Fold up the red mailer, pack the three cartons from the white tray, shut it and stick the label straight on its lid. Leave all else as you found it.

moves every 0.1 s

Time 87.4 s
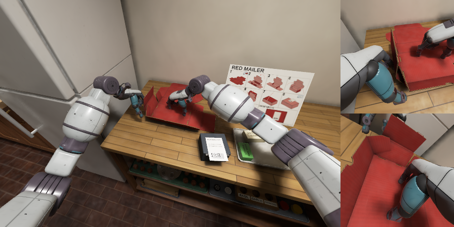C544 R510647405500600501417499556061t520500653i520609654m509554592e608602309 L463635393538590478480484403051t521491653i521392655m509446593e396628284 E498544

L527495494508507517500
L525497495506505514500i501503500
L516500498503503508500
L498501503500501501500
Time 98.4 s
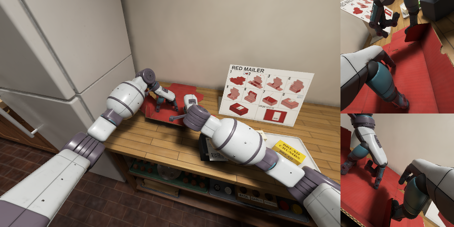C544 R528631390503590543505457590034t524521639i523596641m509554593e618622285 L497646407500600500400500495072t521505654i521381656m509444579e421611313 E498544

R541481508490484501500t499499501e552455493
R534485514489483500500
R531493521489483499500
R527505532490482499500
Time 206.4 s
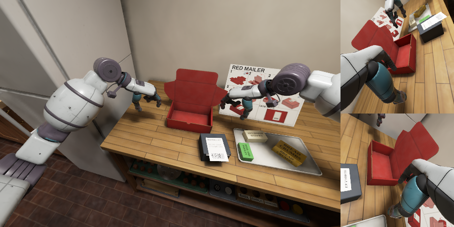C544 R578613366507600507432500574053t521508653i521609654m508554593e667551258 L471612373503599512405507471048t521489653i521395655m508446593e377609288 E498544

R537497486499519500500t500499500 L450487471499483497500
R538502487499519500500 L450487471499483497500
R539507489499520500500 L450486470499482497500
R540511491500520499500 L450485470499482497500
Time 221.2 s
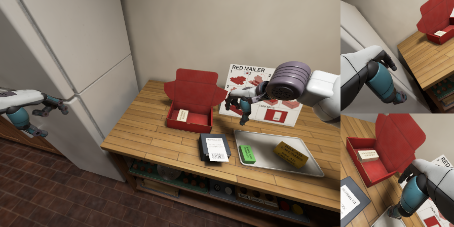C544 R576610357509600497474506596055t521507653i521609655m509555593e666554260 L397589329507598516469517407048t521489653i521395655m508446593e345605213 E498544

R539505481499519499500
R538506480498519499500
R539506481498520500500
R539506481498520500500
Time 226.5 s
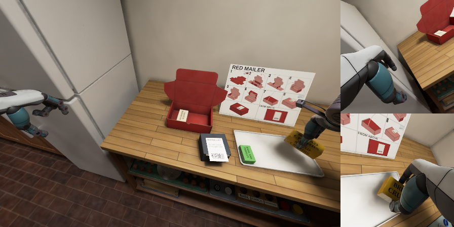C544 R639620328496599484579513560032t522522653i521594655m509556579e673540220 L397590329506599516469517407048t521489653i521395655m508446593e345605213 E498544

R487497506500492500500
R474495512500484500500
R466494516500480499500
R466495516500480499500
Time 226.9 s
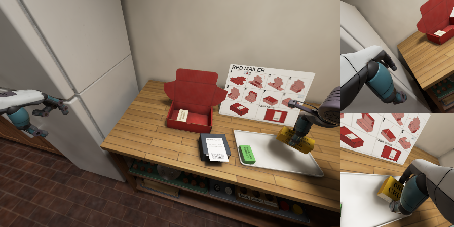C544 R630619333500599484565512575032t521522653i521594655m509556579e673541224 L397590329506599516469517407048t521489653i521395655m508446593e345605213 E498544

R466495516500480500500
R466495515500480501500
R467495514500480501500
R466494515501480501500
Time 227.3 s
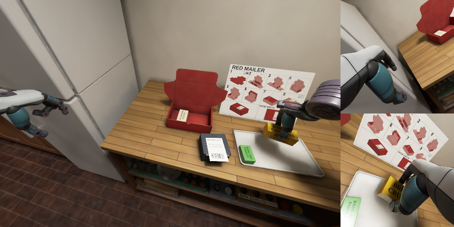C544 R616617339504599484542513590032t521522653i521594655m509556579e673545231 L397590329506599516469517407048t521489653i521395655m508446593e345605213 E498544

R466494516501480500500
R466495516500480500500
R467495515500480500500e497506521
R467494515500480501500e497503520
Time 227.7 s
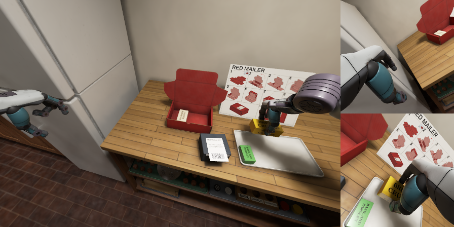C544 R603615345509599486515513598032t522522653i521593655m509556579e671548239 L397590329506599516469517407048t521489653i521395655m508446593e345605213 E498544

R467494515500480501500e495503523
R467495515500480501500
R467495515500480500500
R466495515500480500500
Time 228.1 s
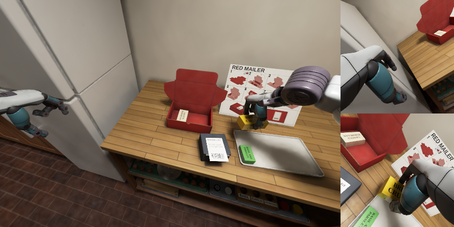C544 R590613352512599489487513598032t522522653i521593655m509556579e669550249 L397590329506599516469517407048t521489653i521395655m508446593e345605213 E498544

R466495515500480500500
R467494515500480501500
R467494515500480501500
R467495515500480501500
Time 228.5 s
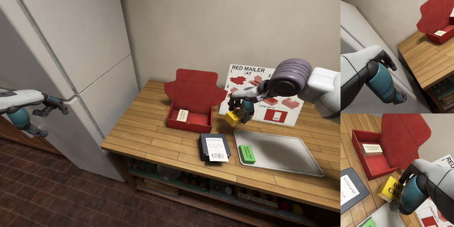C544 R577611358515599492460513591032t522522653i521593655m509556579e666553260 L397590329506599516469517407048t521489653i521395655m508446593e345605213 E498544

R467495515501480500500e488503528
R467494514501480500500
R466494514500480500500
R467495514500480500500
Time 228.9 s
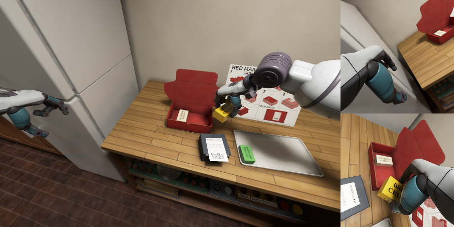C544 R563609364517599497437513576032t522522653i521593655m509556579e660555272 L397590329506599516469517407048t521489653i521395655m508446593e345605213 E498544

R467495516500480501500
R468495515500480501500
R469499514500480500500e481503530
R470503513500480500500e481504528
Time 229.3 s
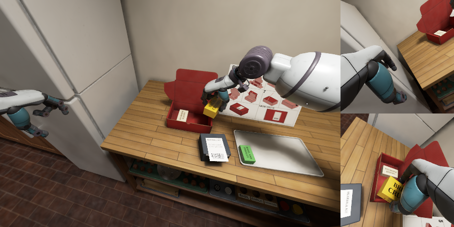C544 R551608370517599501418513556032t522522653i521593655m509556579e653557284 L397590329506599516469517407048t521489653i521395655m508446593e345605213 E498544

R472511512500480500500e482506525
R474517512500480501500
R477523511500480500500
R479524510500481500500
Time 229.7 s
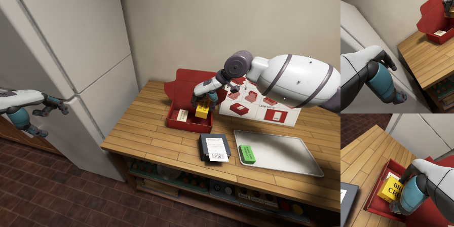C544 R541615375515599506406513530032t522522653i521593655m509556579e645561294 L397590329506599516469517407048t521489653i521395655m508446593e345605213 E498544

R487516506500488500500
R495506502
R500499499
hold
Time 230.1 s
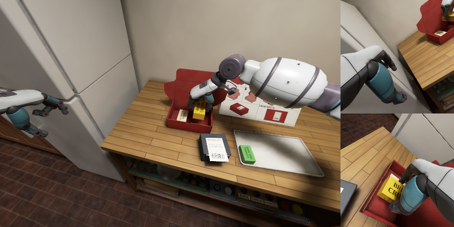C544 R538618376515599507404513524032t522522653i521594655m509556579e642563297 L397590329506599516469517407048t521489653i521395655m508446593e345605213 E498544

hold
hold
R503514512
R506529522
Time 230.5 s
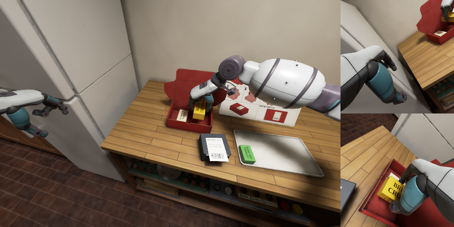C544 R539621379515599507404513524032t522522653i521593655m509556579e642564298 L397590329506598516469517407048t521489653i521395655m508446593e345605213 E498544

R506539519
R502537509e496513501
R500535501e498511499
R500532499e498511498
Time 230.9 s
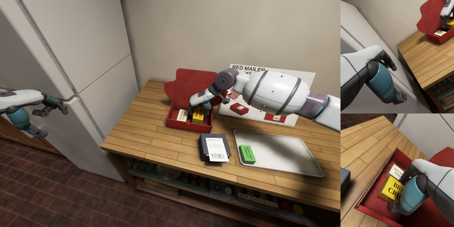C544 R540636382515599506404513524032t522522653i521593655m509556579e639570299 L397589329506599516469517407048t521489653i521395655m508446593e345605213 E498544

R500526499t500514498i502486498
R500519500
R500510500
R500504500
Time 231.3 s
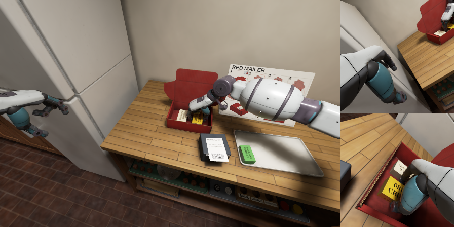C544 R540643382515599507404513524032t521522653i522594655m509556579e638573298 L397590329506599516469517407048t521489653i521395655m508446593e345605213 E498544

hold
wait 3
R500499500
hold
hold
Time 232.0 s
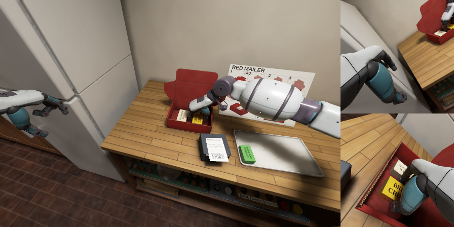C544 R540643382515599507404513524032t521522653i522594655m509556579e638573298 L397590329506599516469517407048t521489653i521395655m508446593e345605213 E498544

Rt500507499i501493499
Rt501500500i500499500
Rt500499500i500501500
hold
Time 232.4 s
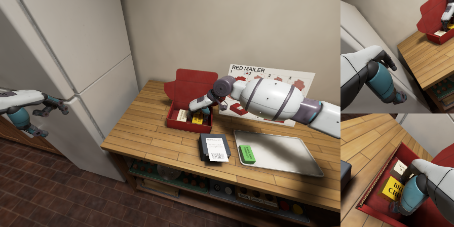C544 R540643382515599507404513524034t521521653i522595655m509556579e638573298 L397590329506599516469517407048t521489653i521395655m508446593e345605213 E498544

Rt500499500i500501500
hold
Rt500495500i500505500m500500501
Rt500494500i500506500m500499506
Rm500498509
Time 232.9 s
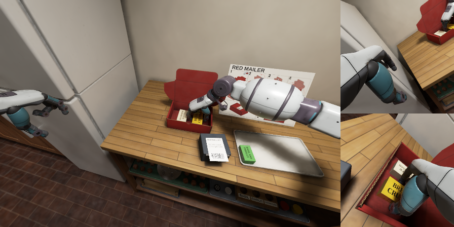C544 R540643382515599507404513524039t521517653i522599655m509556580e638573298 L397590329506599516469517407048t521489653i521395655m508446593e345605213 E498544

Rt500498500m500499509
Rm500500507
hold
Rm500500503
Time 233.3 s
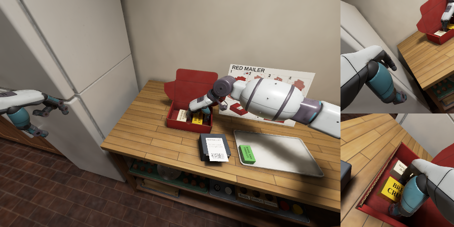C544 R540643382515599507404513524043t521514653i522602655m509554591e638573298 L397590329506599516469517407048t521489653i521395655m508446593e345605213 E498544

hold
R500493500
R500481500
R500466500
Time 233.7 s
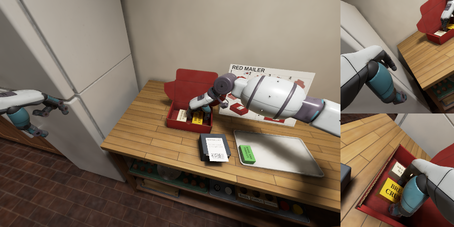C544 R540638382514599507404512524043t521514653i522602655m509554593e639572298 L397590329506599516469517407048t521489653i521395655m508446593e345605213 E498544

R500455499e504481502
R502448498500499500500t500497500i500503500e506476501
R505445495t500496500i500504500
R513450488500498501500
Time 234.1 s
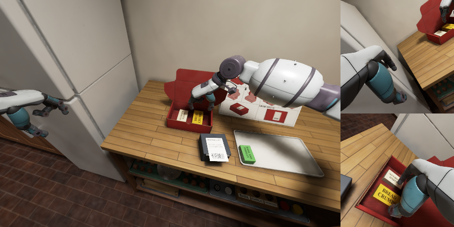C544 R541618381514599508403512523048t521511653i521605655m509554593e641564298 L397590329507599516469517407048t521489653i521395655m508446593e345605213 E498544

R524458479500498502500
R534473470500497503500
R540489465499496503500
R542504462499496503500
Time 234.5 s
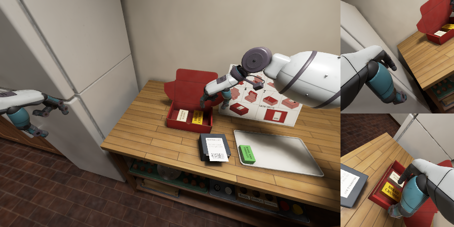C544 R554608369510599509402509518049t521510653i521606655m509554593e652560286 L397590329507598516469517407048t521489653i521395655m508446593e345605213 E498544

R543512463499496503500e531492450
R542515463499496503500
R542515463500496503500
R542516462500496502500
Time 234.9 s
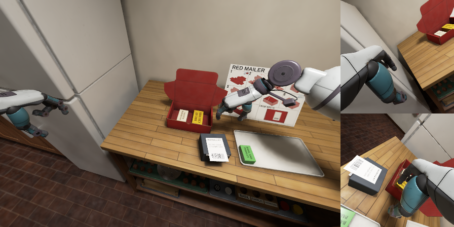C544 R571614354506599510401504513049t521510653i521606655m509554593e663556265 L397590329507598516469517407048t521489653i521395655m508446593e345605213 E498544

R543515462500497502500
R542515463499496503500
R542515463499496503500
R533512471499497502500
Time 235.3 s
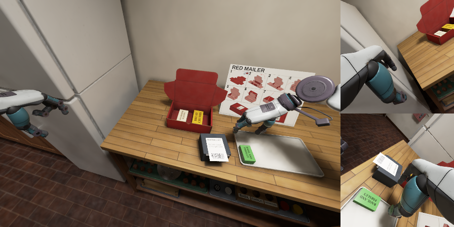C544 R587620339502599511400501508049t521510653i522606655m509554593e670551244 L397590329507598516469517407048t521489653i521395655m508446593e345605213 E498544

R518506485
hold
hold
R499500501
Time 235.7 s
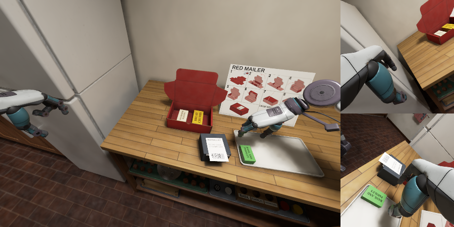C544 R590620337501599510400500507049t521510653i522606655m509554593e672549238 L397590329506599516469517407048t521489653i521395655m508446593e345605212 E498544

R500503498t500503500i500499500
R501519486t500504500i500495500
R501536475500501500500t500505500i500496500
R501543473t501501500i500499500
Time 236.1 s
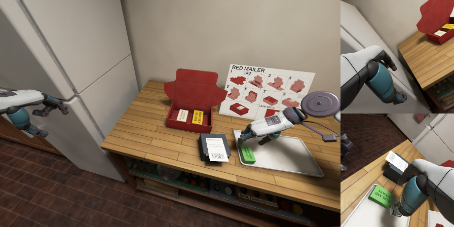C544 R590630330501600510400501508043t521514653i522602655m509554593e672549236 L397590329506599516469517407048t521489653i521395655m508446593e345605213 E498544

R501540480t501501500i500499500
R500534490t500505500i500494500m500500499
R500529496t500501500i500499500m500501500
R500517500t500499500
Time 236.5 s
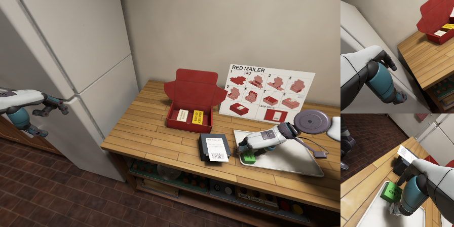C544 R590643326501599510400500508040t521517653i521599655m509555592e672550234 L397590329506599516469517407048t521489653i521395655m508446593e345605213 E498544

Rm500500501
R500500500
Rt500502500i500498500
Rt500506500i500495500
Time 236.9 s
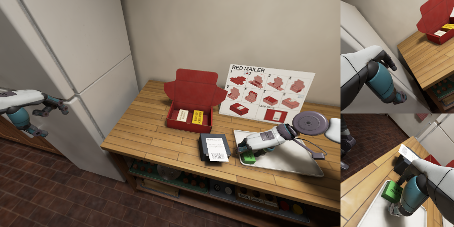C544 R590643327501599510400500508042t522515653i521600655m509554593e672550235 L397590329506599516469517407048t521489653i521395655m508446593e345605213 E498544

Rt500509500i500491500
Rt500511500i501490500
Rt500501500i500498500
Rt500505499i501494499m500500498
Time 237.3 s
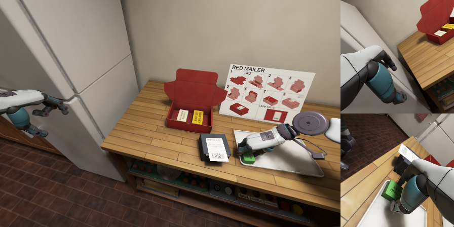C544 R590643327501599510400500508028t522525653i522592655m509554593e672550235 L397590329506599516469517407048t521489653i521395655m508446593e345605213 E498544

Rt500510498i501488498m500499496
Rt501514498i502486498
R500499500m500500496
R500492500t501513498i502487498m500500496
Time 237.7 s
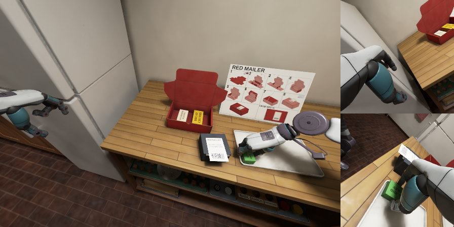C544 R590643327501599510400500508024t521527653i522589654m509554588e672550235 L397590329506599516469517407048t521489653i521395655m508446593e345605213 E498544

R500482500m500500496
R500469500t501513498m500500496
R500460500m500500496
R500455500
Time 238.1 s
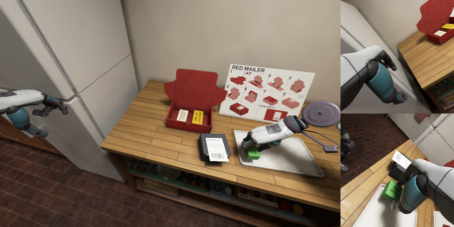C544 R590630327501599510400501508024t521527653i522589655m509554583e673547232 L397590329506599516469517407048t521489653i521395655m508446593e345605213 E498544

R500457500m500500496
R500472500
hold
Rm500502499
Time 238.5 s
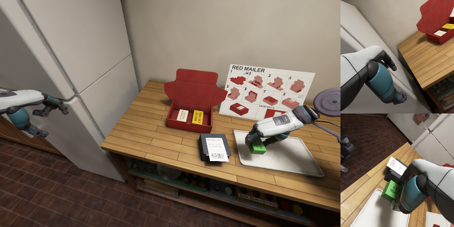C544 R590620327501599510400501508024t521527653i522589655m509554579e673544230 L397590329506599516469517407048t521489653i521395655m508446593e345605213 E498544

R500501501
hold
hold
R482494513500501500500
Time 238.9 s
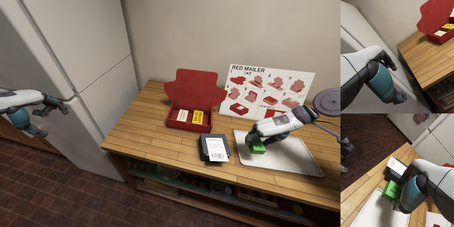C544 R590621327501599510400501509025t521527653i522589655m509556579e673545230 L397590329506599516469517407048t521489653i521395655m508446593e345605213 E498544

R464488526500502500500
R452485535500503500500e491521551
R453485536500503500500
R454484535501503500500
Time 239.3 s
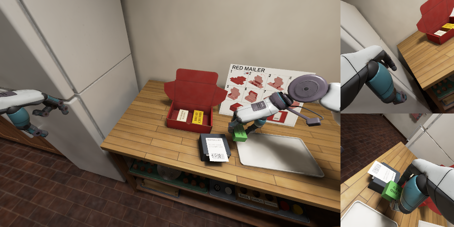C544 R572615340502600509401501512025t521527653i522589655m509556579e670552247 L397590329506599516469517407048t521489653i521395655m508446593e345605212 E498544

R454485533500503500500
R454486533501503500500
R453488533501503501500e477512551
R453492534e475509550
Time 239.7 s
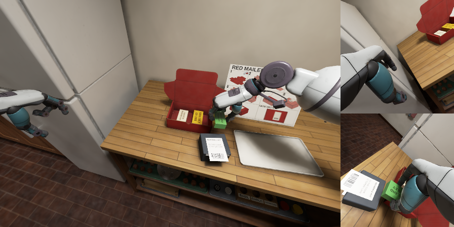C544 R554610354502600509401500516025t521527653i522589655m509556579e662559269 L397590329506599516469517407048t521489653i521395655m508446593e345605213 E498544

R453496535501503500500e472509550
R453503535501503500500e469511549
R454507534501503500500
R454514533501503500500
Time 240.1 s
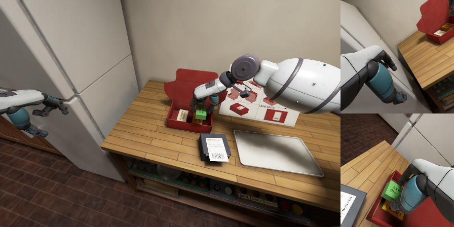C544 R535611367503600509402501520025t521527653i522589655m509556579e649562289 L397590329506599516469517407048t521489653i521395655m508446593e345605213 E498544

R455517533501503500500
R455520533501503501500
R459519531e465511532
R473513520
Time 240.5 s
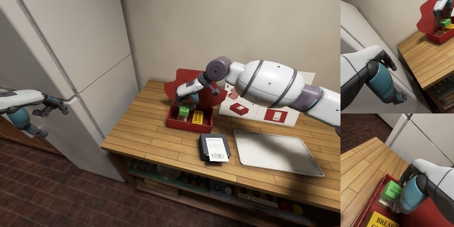C544 R518619380503600509403501523025t521527653i522589655m509556579e634568304 L397590329506599516469517407048t521489653i521395655m508446593e345605213 E498544

R490505508501501500500
hold
hold
R501500499t502513498
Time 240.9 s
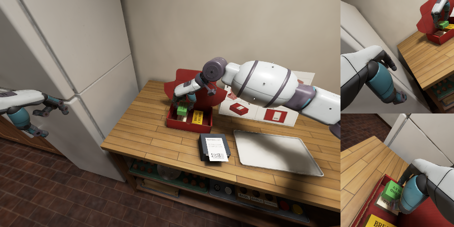C544 R517619381503600509403500524025t521527653i522589655m509556579e632569306 L397590329506599516469517407048t521489653i521395655m508446593e345605213 E498544

R499501500501500500500
R500503502
R504514511
R507526520
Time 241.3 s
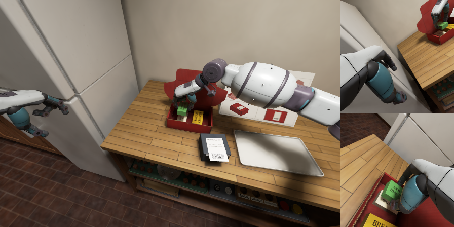C544 R518622384503599510403500524025t522527653i522589655m509556579e632569306 L397590329506598516469517407048t521489653i521395655m508446593e345605213 E498544

R506534517
R503532509
R500525502
R500518499e499505499
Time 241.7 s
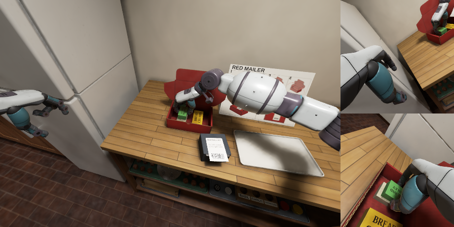C544 R519634387503599510403500524025t522527653i522589655m509556579e629575306 L397590329506599516469517407048t521489653i521395655m508446593e345605213 E498544

R500509499
hold
hold
Rt501510498i501490498 L512502509502507501500t500501500i500499500
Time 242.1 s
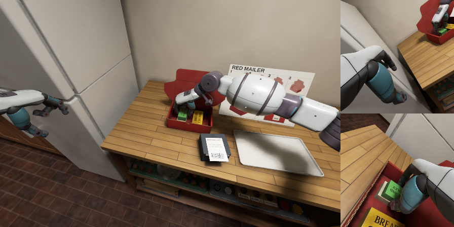C544 R519636387503599510403500524025t522527653i522589655m509556579e629576306 L398590329506598516468517407048t521489653i521395655m508446593e345605213 E498544

Rt500503500i500497500 L524504517504514502500t500502500
Rt500499500i500501500 L531505522505519503500
R500498501 L531505523506519503500t500501500
R499488500t500499500 L531505522506519503500
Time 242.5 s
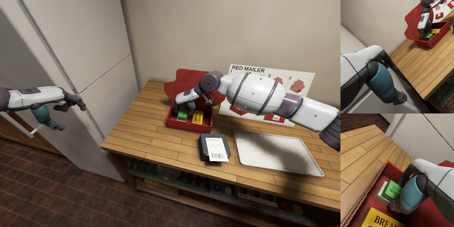C544 R519635387503599510403500524028t522525653i522591655m509556579e629575306 L408591337506598520448520417050t521491653i521394655m508446593e342601220 E498544

R499474500i500501500 L531505522506519502500e501498529
R500460499t500497500i500503500 L531504522506519502500e504502532
R505454497499500500500t500498500i500502500m500500501 L531504522506519502500e508506534
R517459489497503501500t500496500i500504500m500499503 L531504522506519502500
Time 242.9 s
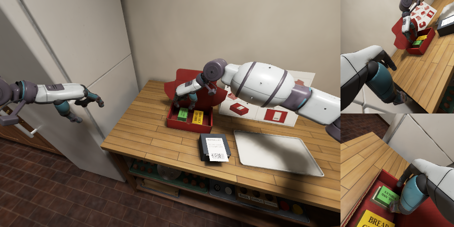C544 R520620386503599510403501524032t522523653i522594655m509556580e631570307 L422594347509596526426524438050t521491653i521394655m508446593e343600233 E498544

R531468481496506501500t500493500i500506500m500499507 L532505522506519502500
R541480473495508502500t500490500i500509500m500500507 L532506522506519502500
R545483472496508502500t499499500i499500500m500500508e537487464 L532504522506519503500
R546486475499503502500t499499500i499501500m500500506e535488462 L531504522506519503500
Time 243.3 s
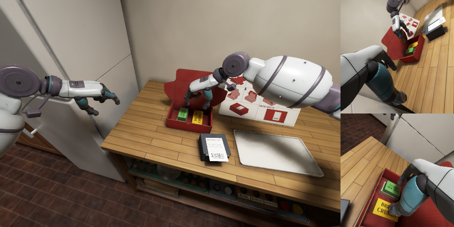C544 R535611376501600505406500534040t521516653i521599655m509555589e643564296 L435595356513594531411525461050t521491653i521394655m508446593e349604248 E498544

R545487480502496501500t500497500i500503500m500499505e532489462 L531504522506519503500
R539491488506490501500t500493500i500508500e524493468 L530505522505519503500
R532494495509486500500t500494500 L530505523505519503500
R525497500510485500500 L531505523505519503500
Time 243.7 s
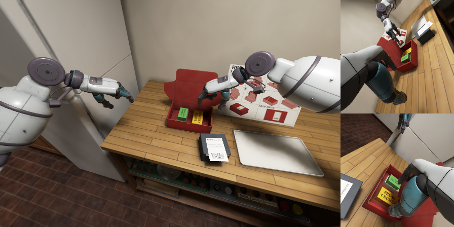C544 R550607372499599515402496520049t521510653i521606655m509554592e654561283 L447597365518592534403523488050t521491653i521394655m508446593e358608264 E498544

R522498502510484500500 L531505523506518503500
R520499503510484500500 L530505522506518503500
R519499503510484500500 L530505522505519503500
R518499503510485500500 L530505522505519503500
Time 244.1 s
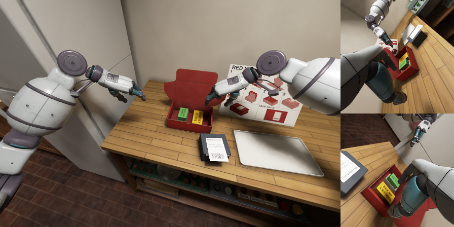C544 R558606373494596528400494497050t521510653i521607655m509554593e657562277 L460599374523591535403519516050t521491653i521394655m508446593e370609279 E498544

R519499504511485500500 L531505523505518503500
R520499504511485500500 L530505523506518503500
R520498504511484500500 L531504522506519503500
R519499503510484499500 L530505522505519503500
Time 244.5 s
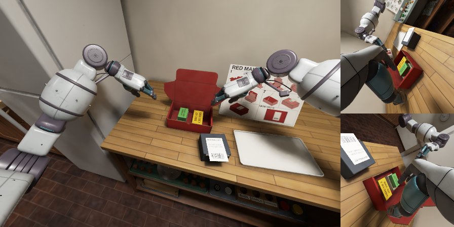C544 R565606375486590541403496475050t521510653i521607655m509554593e659563272 L472601383529589535410513542050t521491653i521394655m508446593e382607294 E498544

R517499503510485499500e504498493 L530505522505518503500
R512500502506491500500 L530505523506518503500
L531505523506518504500
R500500500500500500500 L531504523506518504500
